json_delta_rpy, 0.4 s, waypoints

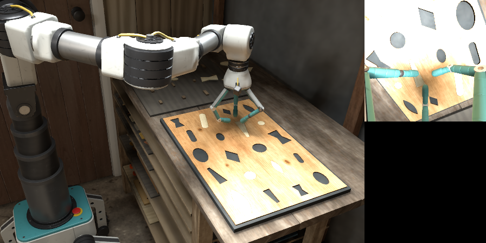R 608 -368 34, 2 -3 -100, -47 88 -4, 35, tips 0 -24 167, 21 12 168, -21 12 167. Base. Camera 32 -1200 716, 35 75 -56, 91 -42 0

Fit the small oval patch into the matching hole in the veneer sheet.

{"arm": {"position": {"x": -12.6, "y": 165.7, "z": 0.4}, "rotation": {"roll": 0.2, "pitch": 0.1, "yaw": -1.3}, "thumb": {"thumb_x": 0.0, "thumb_y": 0.3, "thumb_z": 0.0}, "index": {"index_x": 0.2, "index_y": 0.2, "index_z": 0.1}, "middle": {"middle_x": -0.1, "middle_y": 0.0, "middle_z": -0.1}}}
